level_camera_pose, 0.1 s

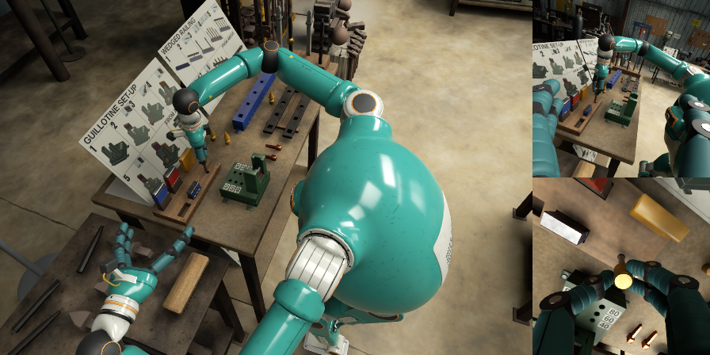R -267 877 778, -2 100 1, -23 -2 97, 12, tips 0 -15 145, 12 13 146, -12 14 146. L -269 641 371, 18 7 98, 97 -20 -17, 126, tips 0 75 145, 12 -74 147, -12 -74 147. Base. Camera 982, -5 79 62, 100 7 0
R433719444498600501477498597012t500500500i500500500m500500500 L433660343518507598597480483126t500500500i500500500m500500500 B500500500

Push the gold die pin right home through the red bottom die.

R433714444490599506476492597000t500519491i500484493m500485494
